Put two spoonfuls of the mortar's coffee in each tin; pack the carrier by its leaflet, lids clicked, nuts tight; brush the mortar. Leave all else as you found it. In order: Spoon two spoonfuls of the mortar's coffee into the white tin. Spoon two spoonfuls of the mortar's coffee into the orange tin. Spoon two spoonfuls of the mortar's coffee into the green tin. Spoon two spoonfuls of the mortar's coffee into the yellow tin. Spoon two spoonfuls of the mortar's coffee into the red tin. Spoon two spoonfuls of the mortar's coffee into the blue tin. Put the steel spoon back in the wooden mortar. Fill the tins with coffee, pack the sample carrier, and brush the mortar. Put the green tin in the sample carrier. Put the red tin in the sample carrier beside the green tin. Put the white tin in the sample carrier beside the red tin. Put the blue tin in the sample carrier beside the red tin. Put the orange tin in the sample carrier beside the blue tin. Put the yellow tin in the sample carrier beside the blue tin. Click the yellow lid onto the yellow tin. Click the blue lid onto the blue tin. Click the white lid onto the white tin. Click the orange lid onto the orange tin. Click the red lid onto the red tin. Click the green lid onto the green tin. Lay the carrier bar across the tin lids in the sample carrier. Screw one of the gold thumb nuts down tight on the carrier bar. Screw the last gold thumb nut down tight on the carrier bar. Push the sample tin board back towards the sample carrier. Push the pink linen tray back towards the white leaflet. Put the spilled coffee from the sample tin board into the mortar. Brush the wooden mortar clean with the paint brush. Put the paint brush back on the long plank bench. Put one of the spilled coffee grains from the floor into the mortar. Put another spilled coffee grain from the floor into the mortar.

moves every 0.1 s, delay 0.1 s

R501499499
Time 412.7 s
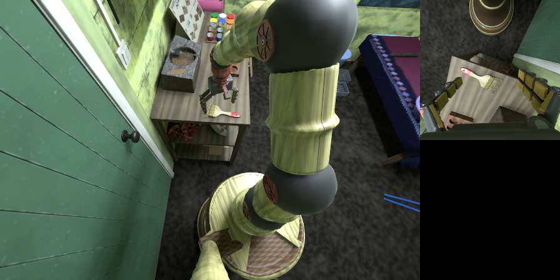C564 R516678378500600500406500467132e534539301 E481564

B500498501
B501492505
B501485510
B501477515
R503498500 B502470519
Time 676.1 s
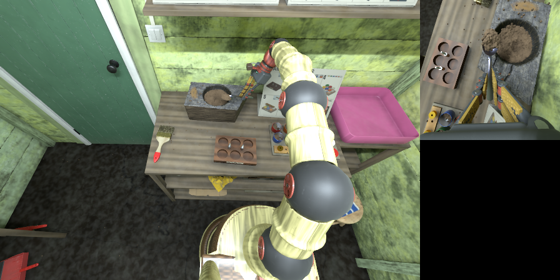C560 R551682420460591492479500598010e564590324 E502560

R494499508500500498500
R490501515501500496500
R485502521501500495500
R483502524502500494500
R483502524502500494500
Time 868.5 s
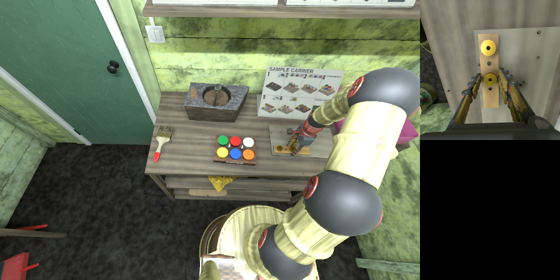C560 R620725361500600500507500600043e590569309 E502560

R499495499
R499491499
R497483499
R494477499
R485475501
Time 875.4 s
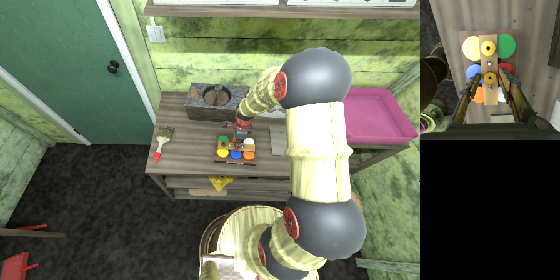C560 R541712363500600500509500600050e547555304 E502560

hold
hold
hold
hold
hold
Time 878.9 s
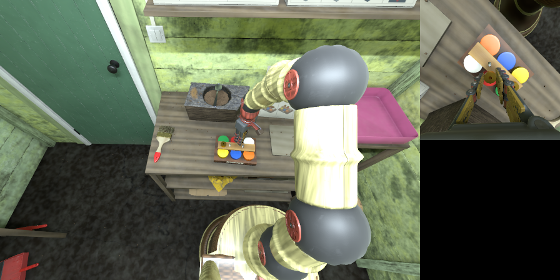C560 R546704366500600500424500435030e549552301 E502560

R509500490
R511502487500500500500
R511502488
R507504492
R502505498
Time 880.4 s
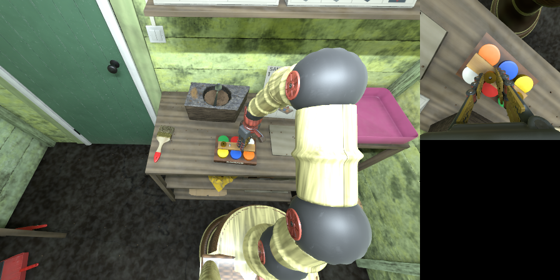C560 R550710362500600500411500453030e551554302 E502560

R501500499500552500500
R501500499500552500500
R501500499500553500500
R501500499500553500500
R501500499500553500500
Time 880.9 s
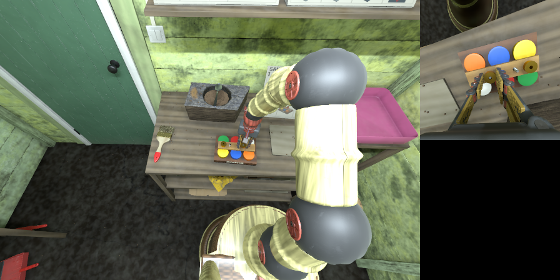C560 R550710362500600500408500539030e551554302 E502560

R501500500500553500500
R501500500500553500500
R501500500500552500500
R502500500500552500500
R502500500500553500500
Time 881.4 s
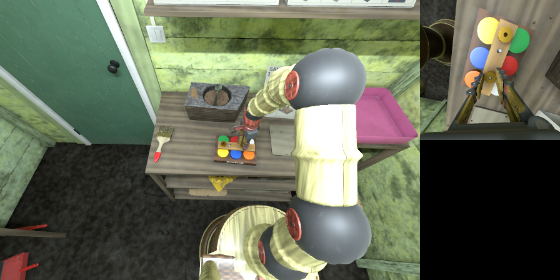C560 R550710362500600500492500600030e551554303 E502560

R502500500500553500500
R502500500500553500500
R502500500500553500500
R502500500500553500500
R502500499500549500500
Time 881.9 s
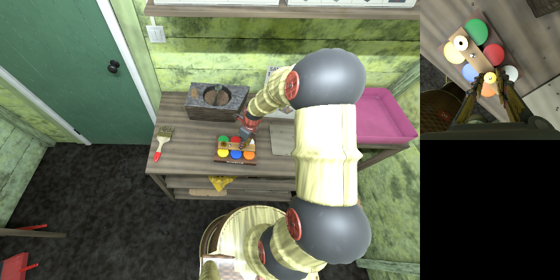C560 R550710362500600500579500561030e551554303 E502560

R502500499500531500500
hold
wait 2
R502500499500500500510
R502500499500500500508
hold
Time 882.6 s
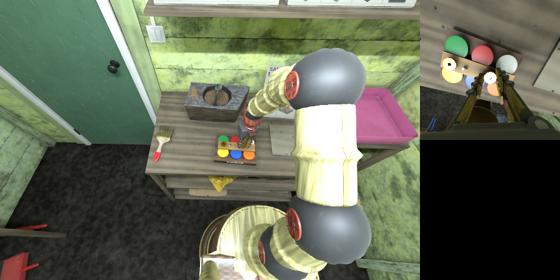C560 R550710362500600500596500528030e551554303 E502560

hold
hold
hold
R500499498500496500500
R500501498500488500500
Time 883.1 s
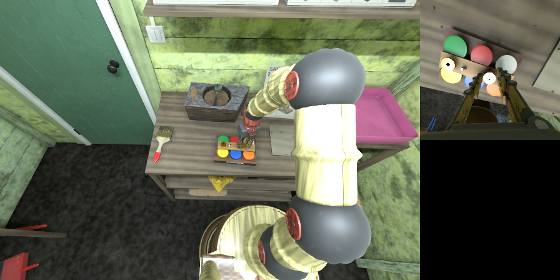C560 R550711362500600500595500531038e551555302 E502560

R501502499500475500500
R501500499500460500500
R501498499500450500500
R500498499500447501500
R500498499500447501500
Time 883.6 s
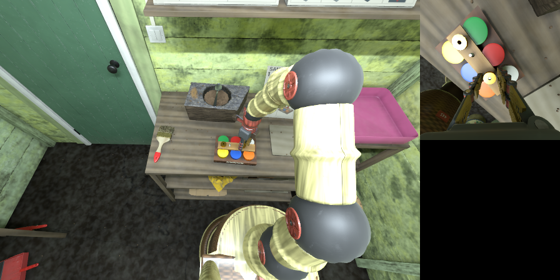C560 R550712362500600500548500588038e551555303 E502560

R501499499500448500500
R501499499501448500500
R501498498500447500500
R501498498500447500500
R501498499500447500500
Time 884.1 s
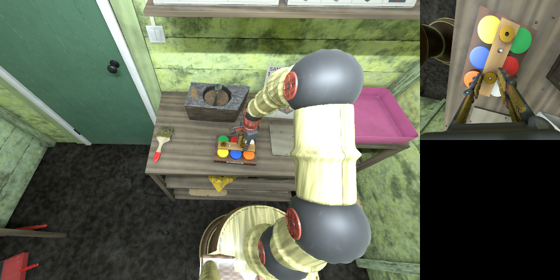C560 R550712362500600500461500592038e551555303 E502560

R502499499500448500500
R502499499500448500500
R501499498500447501500
R501498499500447501500
R501498499500447500500
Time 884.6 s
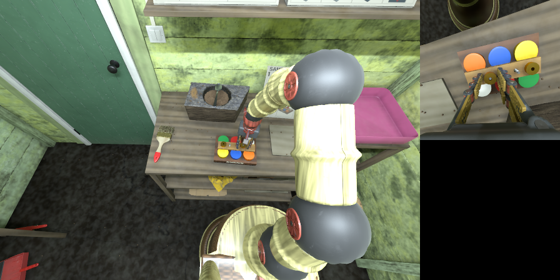C560 R550712361500600500400500507038e551555303 E502560

R501498499501447500500
R501499499501448500500
R502499499500448500500
R502499500500447500500
R501498500500447500500
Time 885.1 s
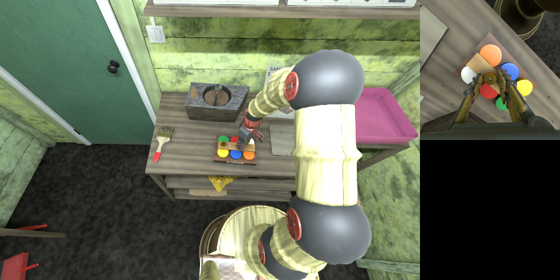C560 R550712362500600500440500420038e551555303 E502560

R501498499501447500500
R501498499501447500500
R501499499500448500500
R500499500500448500500
R500499500500447500500
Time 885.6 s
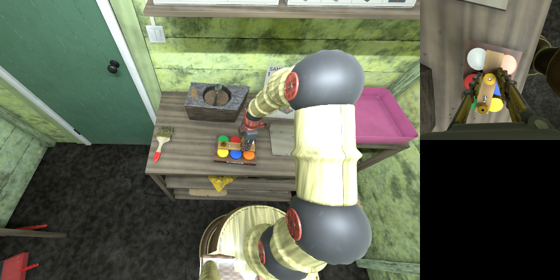C560 R550712362500600500535500406038e551555303 E502560

R501498499500447500500
R501498499501447500500
R500498499501448500500
R500499499500460500500
R501499499500480500500
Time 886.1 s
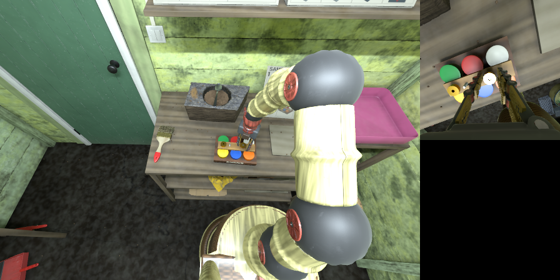C560 R550712362500600500594500467038e551555303 E502560

hold
R501498499
hold
hold
R501498499500500500482
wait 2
R500499499
hold
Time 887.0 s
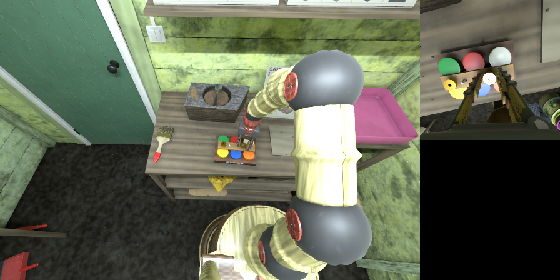C560 R550712362501600500597500477038e551555303 E502560

hold
hold
hold
hold
hold
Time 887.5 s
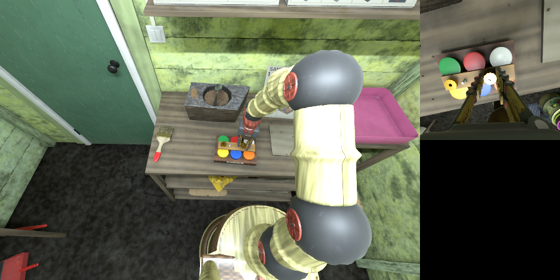C560 R550712362500600500597500477029e551555303 E502560

R502498499500504500500
R502498499500523501500
R502498499500544500500
R502498499500553500500
R502498498500554500500
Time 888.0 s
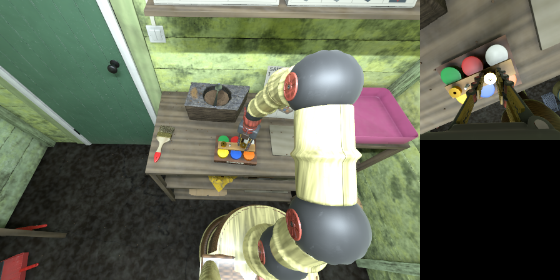C560 R550712362500600500578500437029e551555303 E502560

R502498498500554500500
R502498498500555500500
R502498498500555500500
R502498498500554500500
R502498498500554500500
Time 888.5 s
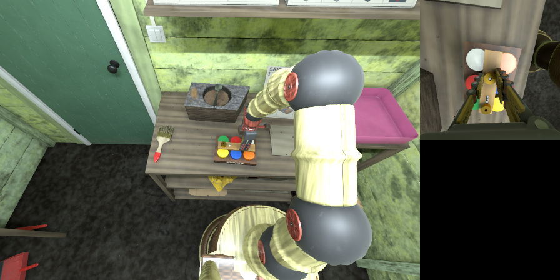C560 R550712362500600500497500400029e551555302 E502560

R501498498500554500500
R501498498500554500500
R501498498500554500500
R501498498500554500500
R501498499500555500500
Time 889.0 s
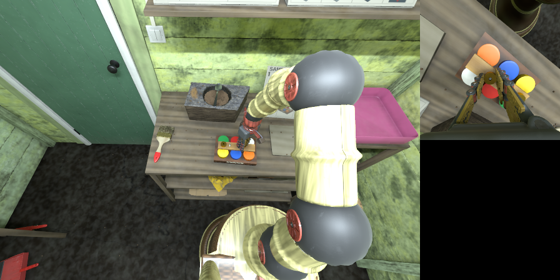C560 R550712361500600500413500451029e551555302 E502560

R501498499500555500500
R501498499500554500500
R501498499500554500500
R501498499500554500500
R501498499500554500500
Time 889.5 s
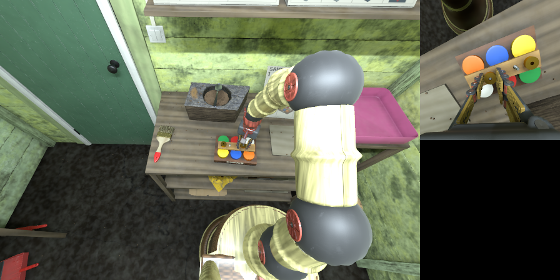C560 R550712361500600500419500558029e551555302 E502560

R501498500500554500500
R501498500500554500500
R501498500500554500500
R502497500500554500500
R502497500500554500500
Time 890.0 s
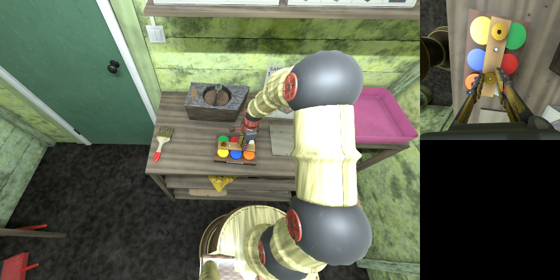C560 R550712362500600500507500600029e551556303 E502560

R502497500500554500500
R502497500500554500500
R502497500500554500500
R502497499500551500500
R502497499500532500500
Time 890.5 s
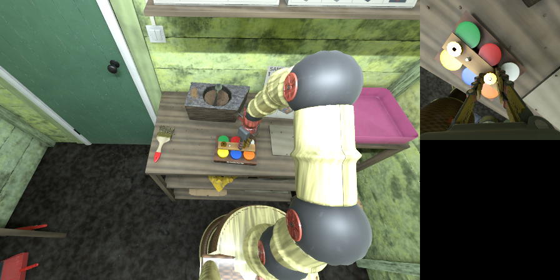C560 R550712362500600500589500546029e551556302 E502560

R502497499500511500500
hold
hold
R502497499500500500510
R502497499500500500509
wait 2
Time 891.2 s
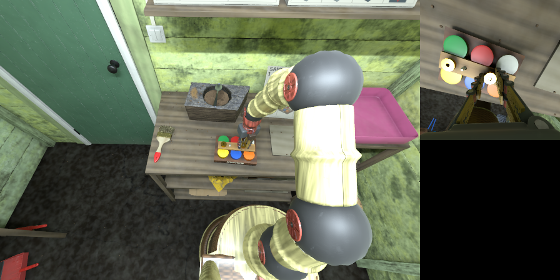C560 R550712362500600500596500528029e551556302 E502560

hold
hold
R500499500500487500500
R500499499500465500500
R500499499500451500500
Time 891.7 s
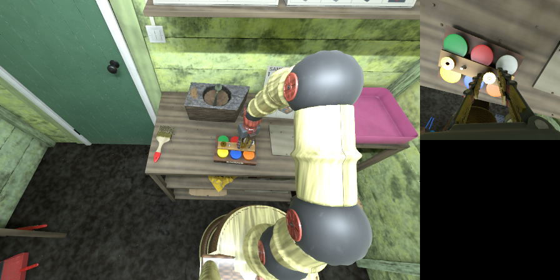C560 R550712362500600500591500542038e551556303 E502560

R501498498500447500500
R501498498500446500500
R501498498500445501500
R501499499500446501500
R501499499500446500500
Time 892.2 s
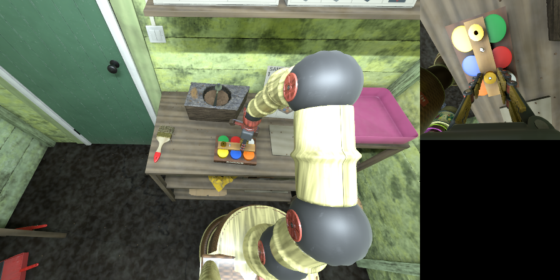C560 R550712362500600500522500598038e551555302 E502560

R501498499500446500500
R501498499500446500500
R501498499501446500500
R501499498500446500500
R501498498500446500500
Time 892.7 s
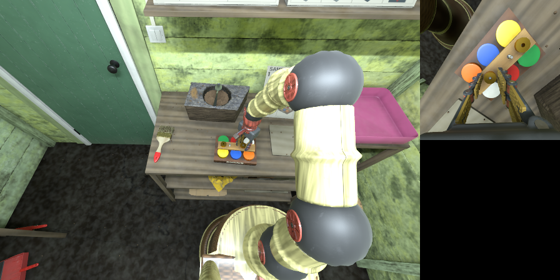C560 R550712362500600500428500569038e551555302 E502560

R501498499500446500500
R502498499500446500500
R501499500500446500500
R501499500500446500500
R501498499500446500500
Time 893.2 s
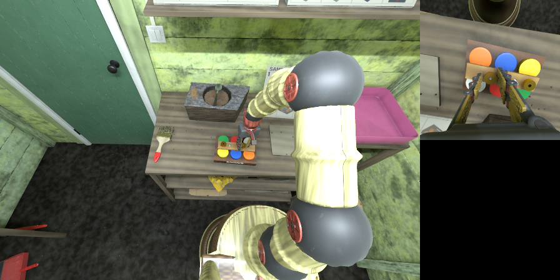C560 R550712361500600500403500474038e551556302 E502560

R501498499500446501500
R501498499500446501500
R502499499501446500500
R501499499501446500500
R501498500500446500500
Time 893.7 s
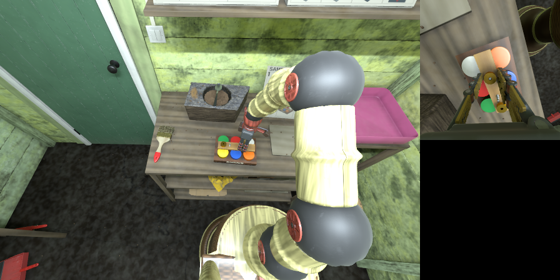C560 R550712361500600500482500402038e551556302 E502560

R501498500500446500500
R501499500500446500500
R500499499501446500500
R500498499501446500500
R500498498500446500500
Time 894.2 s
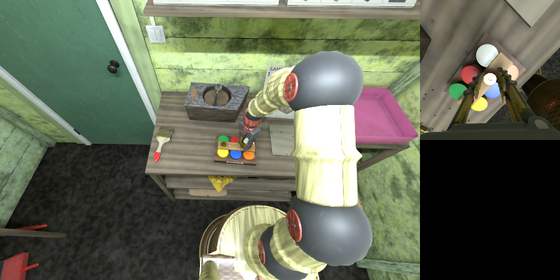C560 R550712362500600500568500427038e551556302 E502560

R501498499500458500500
R501499500500480500500
R501499499500495500500
hold
hold
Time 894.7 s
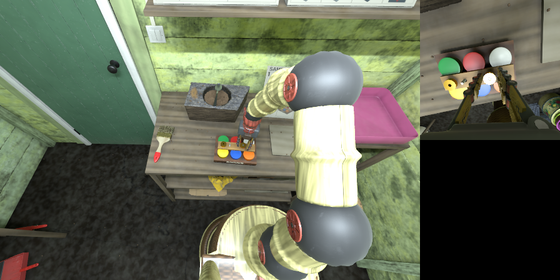C560 R550712362500600500597499477038e551556302 E502560

R501498499
R501498499500500501482
hold
hold
hold
hold
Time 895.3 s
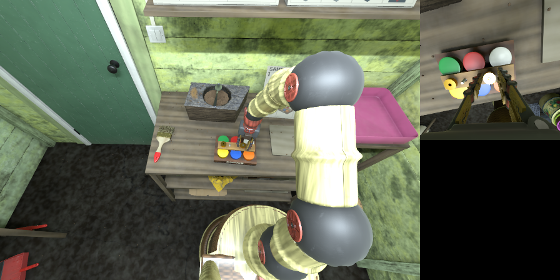C560 R550712362500600500597500477037e551556302 E502560

hold
hold
hold
R502498499500504499500
R502498499500523499500
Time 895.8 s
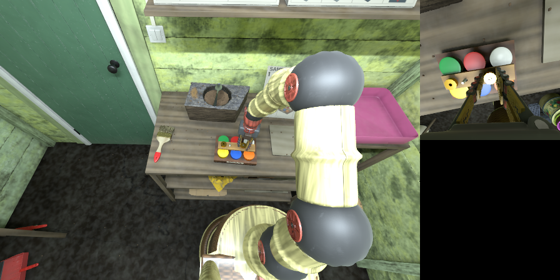C560 R550712362500600500597500477029e551556302 E502560

R502498499500543500500
R502498499500553500500
R502498498500555500500
R502498498500555500500
R502498498499554500500
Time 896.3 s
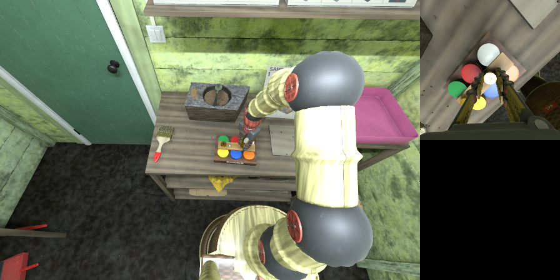C560 R550712362500600500547500412029e551556302 E502560

R502498498499554500500
R502498498500555500500
R502498498500555500500
R501498498499555500500
R501498498499555500500
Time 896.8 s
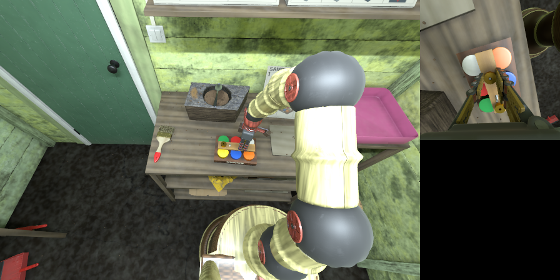C560 R550712361500600500449500414029e551555302 E502560

R501498498499555500500
R501498498500555500500
R501498499500555501500
R501498499500555501500
R501498499500554500500
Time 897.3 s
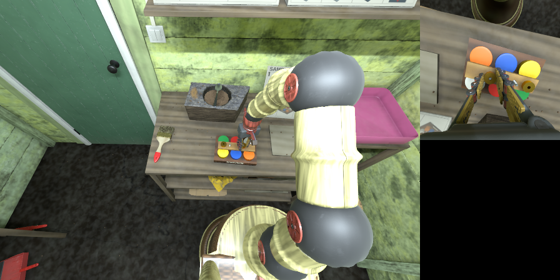C560 R550712361500600500400500499029e551556302 E502560

R501498499500554500500
R501498499500555501500
R501498499500555500500
R501498500500555500500
R501498500500555500500
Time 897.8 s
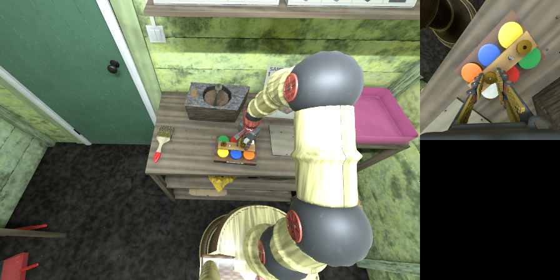C560 R550712361500600500448500585029e551556302 E502560

R501498500500554500500
R501498500500554500500
R502497500500554500500
R502497500500554500500
R502497500500554500500
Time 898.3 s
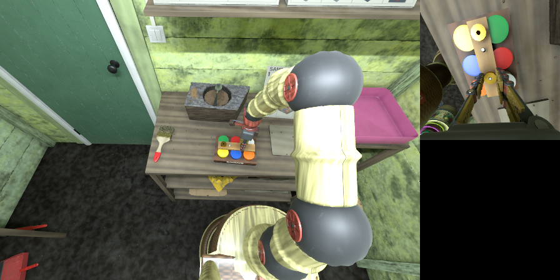C560 R550712362500600500537500593029e551556302 E502560

R502497500500554500500
R502497500500550500500
R502497499500531500500
R502497499500511500500
hold
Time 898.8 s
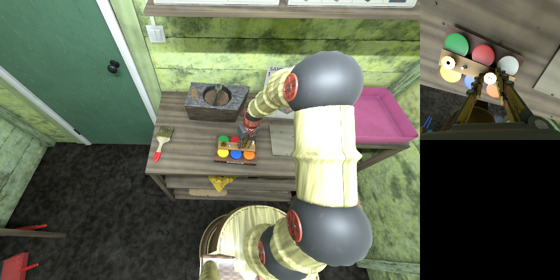C560 R550712362500600500596500529029e551556302 E502560

hold
R502497499500500500510
R502497499500500500509
hold
hold
hold
